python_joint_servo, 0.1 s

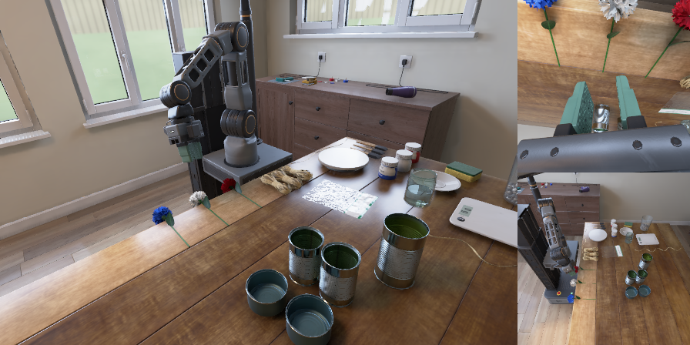R joints 71 -6 126 20 53 -99, 221 -305 935, 31 -5 -95, -27 95 -14, 30. Torso joints 368. Camera 958 -654 1284, -68 57 -47, 66 75 -5
arm.servo_j([1.236, -0.110, 2.196, 0.352, 0.932, -1.731])
arm.gripper.move(0.030)
torso.move(0.368)

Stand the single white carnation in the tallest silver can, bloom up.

arm.servo_j([1.280, -0.085, 2.247, 0.495, 0.881, -1.737])
